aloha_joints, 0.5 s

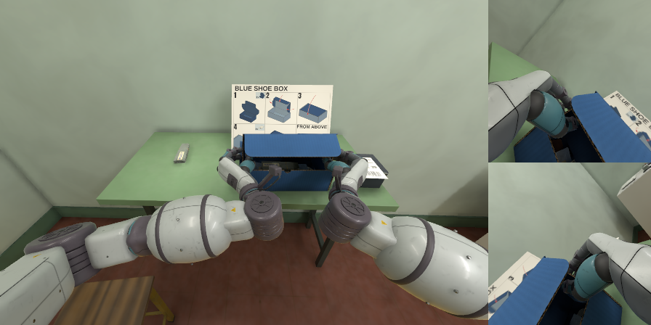R joints 71 53 -53 129 -25 -86 160, 767 -259 908, 96 24 -16, 26 -96 9, 9, tips 22 44 153, 28 75 154, 7 72 153. L joints 89 27 -76 119 -30 -109 160, 769 25 902, 96 -23 -17, -25 -97 -9, 9, tips 25 -44 153, 32 -74 155, 6 -72 154. Torso joints 289. Base. Head 2 37. Camera 262 3 1253, 80 3 -60, 3 -100 0
[1.554, 0.473, -1.328, 2.082, -0.516, -1.902, 2.787, 0.07, 0.025, -0.044, 0.153, 0.032, -0.074, 0.155, 0.006, -0.072, 0.154, 1.236, 0.929, -0.925, 2.247, -0.441, -1.501, 2.796, 0.07, 0.022, 0.044, 0.153, 0.028, 0.075, 0.154, 0.007, 0.072, 0.153, 0.289, 0.000, 0.000, 0.000, 0.035, 0.645]

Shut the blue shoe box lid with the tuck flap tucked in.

[1.554, 0.473, -1.328, 2.081, -0.515, -1.901, 2.786, 0.21, 0.022, -0.036, 0.153, 0.030, -0.081, 0.154, 0.006, -0.081, 0.155, 1.236, 0.929, -0.926, 2.246, -0.440, -1.500, 2.794, 0.21, 0.021, 0.036, 0.153, 0.030, 0.080, 0.154, 0.006, 0.082, 0.154, 0.289, 0.000, 0.000, 0.000, 0.035, 0.645]
